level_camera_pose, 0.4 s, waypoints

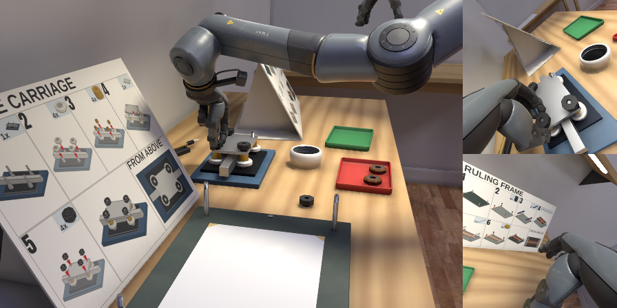R 411 101 1366, 0 100 0, -74 0 68, 96, tips 17 -13 122, 29 106 123, 6 107 125, -18 107 121. L -32 315 971, -1 100 -1, -19 -1 -98, 27, tips 16 -26 123, 26 -70 124, 6 -69 123, -14 -42 56. Camera 395, 0 34 94, 100 0 0
R603525591500600500426500568096t500500500i500500500m500500500r500500500 L492579493499600499481499402027t500500500i500500500m500500500r500500500

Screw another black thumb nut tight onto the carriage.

R603525592500600500427500568096 L492579493500600499468499405030t500503500m500499501r500501506
